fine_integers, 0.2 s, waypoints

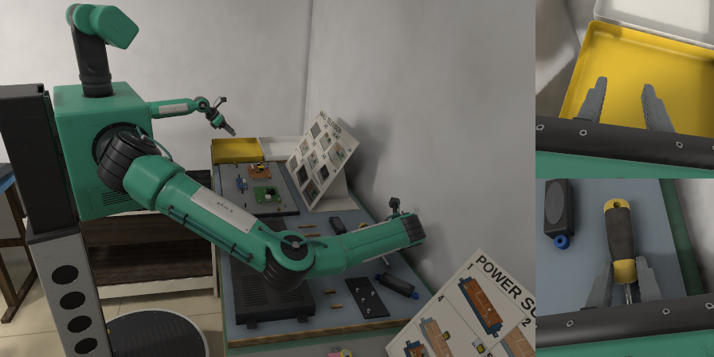R 726 -405 26, 24 67 -70, 94 -33 0, 27. L 670 543 96, 68 -19 -71, -27 -96 0, 42. Base. Camera -14 -1014 684, 45 78 -45, 87 -49 3
72606,-40458,2604,-20827,-14713,-8704,2679,66960,54331,9604,27863,-3818,11534,4191,0,0,0

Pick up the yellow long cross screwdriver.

72621,-40465,2701,-20836,-14712,-8721,1,66974,54305,9607,27862,-3816,11534,4192,4,3,1
